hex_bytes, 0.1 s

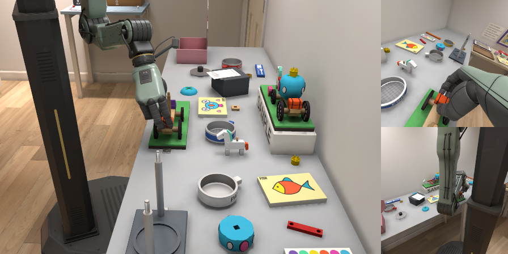R -70 476 893, 25 96 13, 3 13 -99, 21, tips 19 35 149, 31 75 150, 8 74 150, -14 50 71. Base. Camera 558, 0 49 87, 100 0 0

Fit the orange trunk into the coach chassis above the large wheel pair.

800800800800800800F387FD7D880E80080080080481B80C8007F1803800800800
